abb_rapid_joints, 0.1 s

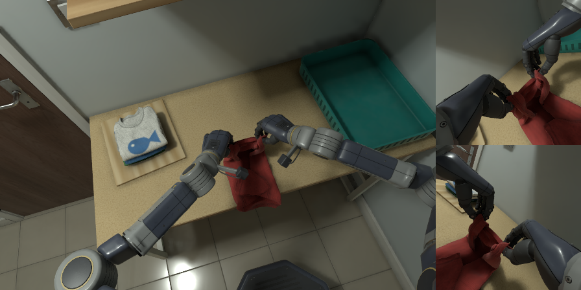R joints 41 65 -82 96 43 -48 37, 586 -55 924, 23 26 -94, 88 36 32, 1, tips 16 40 123, 21 57 126, 4 56 125, -12 51 121, -28 53 109. L joints 42 84 -98 96 46 -34 55, 586 57 924, 23 -26 -94, -87 38 -32, 0, tips 16 -43 123, 21 -58 126, 4 -56 125, -13 -52 121, -27 -53 110. Torso joints 530. Base. Camera 204 126 1687, 46 -4 -88, -26 -96 -9
T_ROB_R: MoveAbsJ [41.2,65.2,-82.0,96.3,42.6,-47.8,37.4], vmax, fine, tool0;
T_ROB_R: g_MoveTo 1.5;
T_ROB_R: Set_thumb [15.6,40.3,123.2];
T_ROB_R: Set_index [21.2,57.4,125.5];
T_ROB_R: Set_middle [3.9,56.2,125.1];
T_ROB_R: Set_ring [-12.2,51.2,121.3];
T_ROB_R: Set_little [-28.1,52.7,109.3];
T_ROB_L: MoveAbsJ [41.6,83.7,-98.5,96.0,46.2,-34.0,54.6], vmax, fine, tool0;
T_ROB_L: g_MoveTo 0.0;
T_ROB_L: Set_thumb [15.6,-42.8,123.1];
T_ROB_L: Set_index [21.4,-57.9,125.8];
T_ROB_L: Set_middle [4.0,-55.8,124.6];
T_ROB_L: Set_ring [-13.0,-51.9,121.3];
T_ROB_L: Set_little [-27.4,-53.3,109.6];
Set_torso [529.9];
Set_base [0.0,0.0,0.0];

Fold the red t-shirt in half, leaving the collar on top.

T_ROB_R: MoveAbsJ [45.0,60.7,-83.5,101.6,36.4,-46.7,39.1], vmax, fine, tool0;
T_ROB_R: g_MoveTo 0.0;
T_ROB_R: Set_thumb [16.5,48.1,120.4];
T_ROB_R: Set_index [20.6,49.8,122.8];
T_ROB_R: Set_middle [4.3,53.5,123.7];
T_ROB_R: Set_ring [-12.2,51.7,121.3];
T_ROB_R: Set_little [-28.0,52.6,109.3];
T_ROB_L: MoveAbsJ [45.3,78.0,-97.6,101.5,35.7,-36.0,58.4], vmax, fine, tool0;
T_ROB_L: Set_thumb [15.8,-49.7,120.8];
T_ROB_L: Set_index [20.4,-49.9,122.7];
T_ROB_L: Set_middle [4.0,-52.8,123.6];
T_ROB_L: Set_ring [-13.0,-50.9,121.3];
